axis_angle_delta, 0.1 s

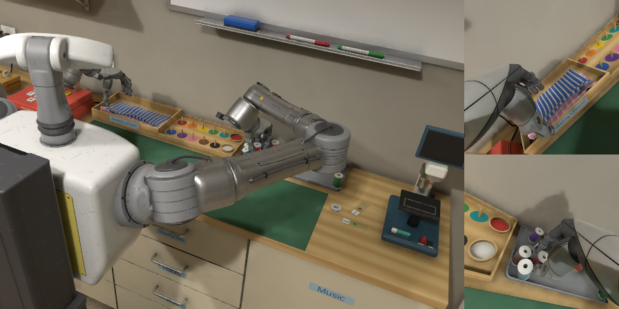R 710 -194 58, 14 -3 -99, 97 -21 14, 21, tips 16 32 134, 25 68 135, 6 70 135, -11 63 132. L 672 338 119, 13 -3 -99, -96 23 -14, 77, tips 11 -4 134, 25 -97 135, 6 -98 135, -12 -98 131. Base. Camera -465 -562 851, 77 30 -56, 40 -91 7

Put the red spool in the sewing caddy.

right position: 0.3 4.5 1.1; rotation: -0.04 -0.35 0.93 0.1; gripper: 0.6; thumb: 0.0 0.6 -0.2; index: -0.1 -0.3 -0.1; middle: 0.0 -0.3 -0.1; ring: 0.0 0.0 0.0
left position: 0.0 0.0 0.0; rotation: -0.97 -0.11 -0.20 0.1; gripper: 7.7; thumb: 0.0 -0.1 -0.1; index: 0.0 0.0 0.0; middle: 0.0 0.0 0.0; ring: 0.0 0.0 0.0
base: 0.0 0.0 0.0
